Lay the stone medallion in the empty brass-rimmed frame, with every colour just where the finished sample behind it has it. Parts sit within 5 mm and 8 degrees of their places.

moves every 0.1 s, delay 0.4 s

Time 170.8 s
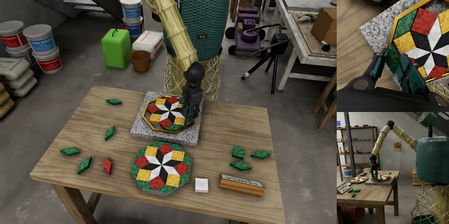C544 R521688445501600500444500583034e469537500

R497507500500499500500
R498509501
R499509501
R499507501
R499505501
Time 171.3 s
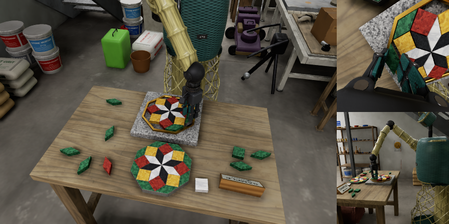C544 R521689445501600500444500583034e469537499

R499505501
R500506501
hold
R500502500500500500510
R500500500500500500506
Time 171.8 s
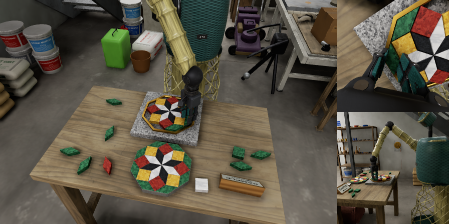C544 R520693445501600500443500582034e470540497

hold
hold
hold
hold
R506495498
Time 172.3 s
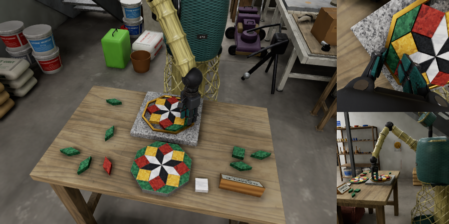C544 R520695445501600500443500582044e470541496

R513490493
R524490486500501501500
R534493481500502501513
R541496477500502500500
R544497475500502500500
R545499475500502500500
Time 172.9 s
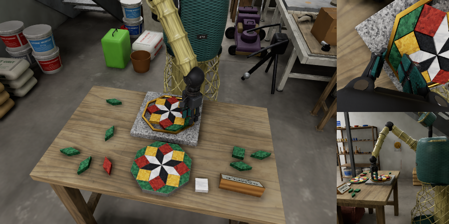C544 R523693444501600500443500582040e471540497

R545500475499503500500e519522484
R544501475499503499500
R543502474499503499500
R544503474499503500500
R546503475499502500500e526528486
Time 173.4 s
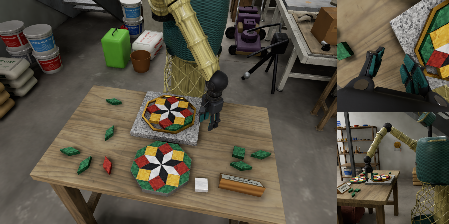C544 R545690431500600501446499584053e485547490

R546504475499502499500e521533485
R543505475499503499500e526532488
R542505476
R542505477499502500500e529534491
R536506480499502500500e520536490
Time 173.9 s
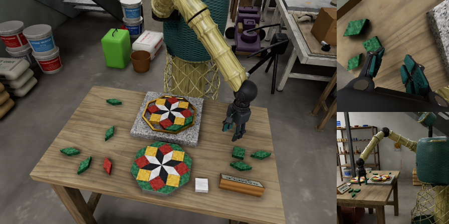C544 R570691417500600501451499587053e499561482

R527507483e519530493
R519506488
R514504494
R507502498499501500500
hold
